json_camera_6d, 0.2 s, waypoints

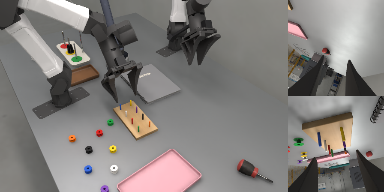R -61 -1 871, 40 92 -3, 85 -36 39, 67. L 173 -118 898, 13 99 -9, 86 -7 51, 40. Camera 616, 0 -77 -63
{"right": {"position": [-0.061, -0.001, 0.871], "rotation": [-0.346, 0.180, 0.921, 0.849, -0.358, 0.389], "gripper": 0.067}, "left": {"position": [0.173, -0.118, 0.898], "rotation": [-0.492, 0.146, 0.858, 0.860, -0.068, 0.505], "gripper": 0.040}}

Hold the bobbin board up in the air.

{"right": {"position": [-0.060, 0.001, 0.871], "rotation": [-0.345, 0.184, 0.920, 0.847, -0.362, 0.390], "gripper": 0.067}, "left": {"position": [0.173, -0.118, 0.898], "rotation": [-0.492, 0.146, 0.858, 0.860, -0.068, 0.505], "gripper": 0.040}}
